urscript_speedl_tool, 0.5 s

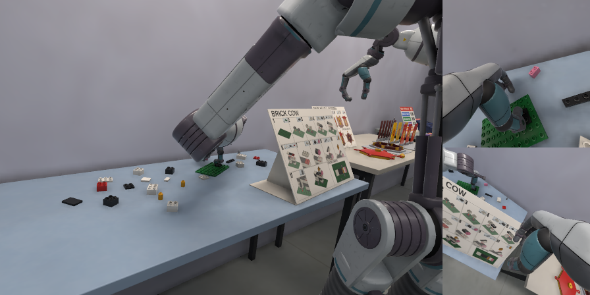R 582 14 1185, 14 98 -16, -64 22 74, 45, tips 21 26 153, 30 90 155, 5 91 154. L -23 379 1219, 1 100 -1, 92 -1 -40, 25, tips 25 -27 134, 25 -90 135, 9 -54 93. Base. Camera 394, 2 24 97, 100 -9 0

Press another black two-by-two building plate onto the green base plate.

speedl(in_tool([0.000, 0.000, 0.000, 0.00, 0.00, 0.00]), a=5) # right
rq_move(159) # right
set_thumb([0.000, 0.000, 0.000]) # right
set_index([0.000, 0.000, 0.000]) # right
set_middle([0.000, 0.000, 0.000]) # right
speedl(in_tool([-0.065, -0.016, -0.056, -0.01, -0.01, 0.40]), a=5) # left
rq_move(194) # left
set_thumb([-0.002, -0.012, -0.008]) # left
set_index([-0.002, 0.000, 0.000]) # left
set_middle([0.000, 0.000, 0.000]) # left
set_base([0.000, 0.000, 0.000])
